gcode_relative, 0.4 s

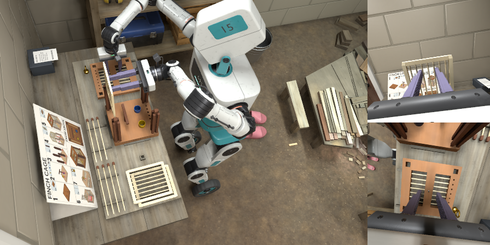R 460 -320 952, 0 0 -100, 100 -1 0, 50. L 517 -50 1234, 100 -2 -8, -2 -100 0, 42. Base. Camera 612 706 2328, -26 -41 -87, -94 32 12

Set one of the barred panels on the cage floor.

T2 G91 G1 X0.0 Y-0.1 Z-17.0 A0.0 B0.0 C0.0 S31.8
